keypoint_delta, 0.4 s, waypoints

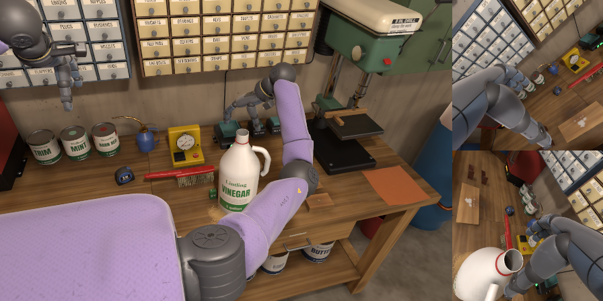R 71 543 778, 0 100 -1, -90 1 43, 83, tips 17 -11 104, 26 92 107, 7 92 107. L -318 332 569, 1 100 0, 26 0 -97, 83, tips 17 11 104, 26 -92 107, 7 -92 107. Camera 918, 2 64 76, 100 -4 0

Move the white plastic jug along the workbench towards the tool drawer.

R502537495469499514529499485t500521501i500480500m500480500 L502561505560491517560490517
